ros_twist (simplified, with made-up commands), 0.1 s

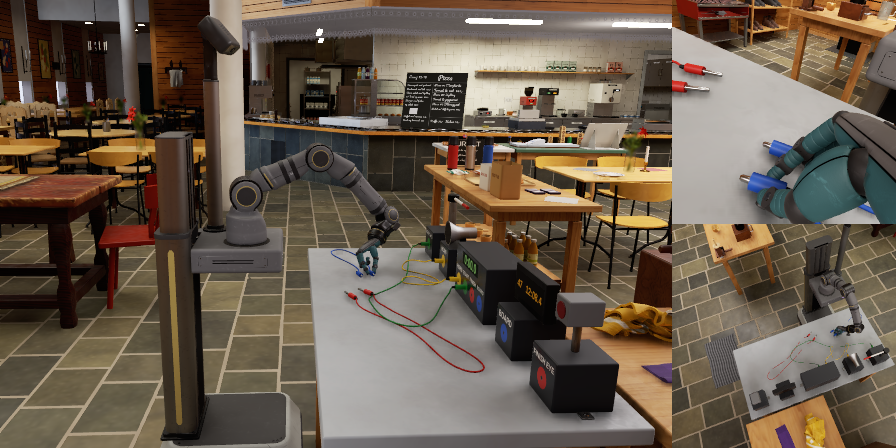R 458 -91 12, 15 -56 -82, -97 -25 -1, 2, tips 14 29 104, 15 49 106, 5 37 55. Base. Camera 203 -1855 588, 8 97 -23, 100 -8 2

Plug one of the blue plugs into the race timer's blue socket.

twist: {linear: {x: 0.001, y: -0.002, z: 0.017}, angular: {x: 0.00, y: 0.00, z: 0.00}}
gripper: {position: 0.000}
thumb: {thumb_x: 0.000, thumb_y: 0.000, thumb_z: 0.000}
index: {index_x: 0.000, index_y: 0.000, index_z: 0.000}
middle: {middle_x: 0.000, middle_y: 0.000, middle_z: 0.000}
cmd_vel: {linear: {x: 0.000, y: 0.000}, angular: {z: 0.00}}
